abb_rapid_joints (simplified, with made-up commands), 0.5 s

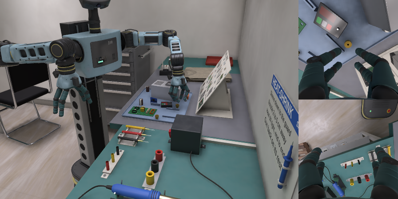R joints 13 100 -2 111 -76 97 111, 380 -425 219, 0 0 -100, 0 100 0, 112, tips 19 -66 131, 19 66 131, -19 66 131, -19 -66 131. L joints 92 40 -103 95 -94 72 126, 523 151 68, 13 -5 -99, 35 94 0, 29, tips 18 23 131, 19 -22 131, -19 -23 131, -19 23 131. Torso joints 654. Base. Camera 1098 -873 602, -55 72 -42, 80 60 -2
T_ROB_R: MoveAbsJ [13.3,100.4,-1.6,111.3,-76.1,97.2,110.9], v10, fine, tool0;
T_ROB_R: g_MoveTo 111.7;
T_ROB_R: Set_thumb [18.6,-65.9,131.2];
T_ROB_R: Set_index [18.6,65.7,131.2];
T_ROB_R: Set_middle [-18.6,65.7,131.2];
T_ROB_R: Set_ring [-18.6,-65.7,131.2];
T_ROB_L: MoveAbsJ [92.4,40.0,-102.6,95.2,-94.0,72.2,125.9], v10, fine, tool0;
T_ROB_L: g_MoveTo 28.9;
T_ROB_L: Set_thumb [18.5,22.8,131.3];
T_ROB_L: Set_index [18.6,-22.3,131.3];
T_ROB_L: Set_middle [-18.6,-22.6,131.2];
T_ROB_L: Set_ring [-18.6,22.7,131.1];
Set_torso [653.9];
Set_base [0.0,0.0,0.0];

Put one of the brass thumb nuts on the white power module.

T_ROB_R: MoveAbsJ [13.4,100.3,-1.7,111.3,-76.1,97.2,110.9], v10, fine, tool0;
T_ROB_L: MoveAbsJ [88.5,38.4,-104.1,92.7,-97.0,68.5,126.1], v80, fine, tool0;
T_ROB_L: g_MoveTo 29.2;
T_ROB_L: Set_thumb [18.5,22.7,131.8];
T_ROB_L: Set_index [18.6,-22.7,131.3];
T_ROB_L: Set_middle [-18.6,-23.1,131.5];
T_ROB_L: Set_ring [-18.6,23.1,131.4];
